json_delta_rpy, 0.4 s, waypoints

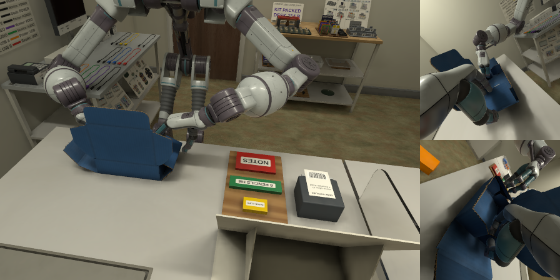R 699 -111 35, 45 -1 -90, 4 100 1, 0, tips 25 45 133, 30 63 135, 9 55 79. L 653 144 100, 2 -26 -96, -9 96 -26, 55, tips 21 -21 153, 30 -96 155, 6 -96 155. Base. Camera 1353 363 681, -79 -11 -61, -16 99 3

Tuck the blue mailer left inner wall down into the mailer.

{"right": {"position": {"x": 0.2, "y": 0.0, "z": -1.3}, "rotation": {"roll": -0.2, "pitch": 0.0, "yaw": 0.0}, "thumb": {"thumb_x": 2.4, "thumb_y": 9.4, "thumb_z": -3.9}, "index": {"index_x": -0.1, "index_y": -10.3, "index_z": -6.8}, "middle": {"middle_x": 0.0, "middle_y": 0.0, "middle_z": -0.1}}, "left": {"position": {"x": -1.4, "y": 10.1, "z": -11.8}, "rotation": {"roll": -13.3, "pitch": 0.8, "yaw": 2.4}, "grip": 0.47, "thumb": {"thumb_x": 0.1, "thumb_y": 0.4, "thumb_z": 0.0}, "index": {"index_x": 0.0, "index_y": -0.2, "index_z": 0.0}, "middle": {"middle_x": 0.0, "middle_y": -0.2, "middle_z": 0.0}}}
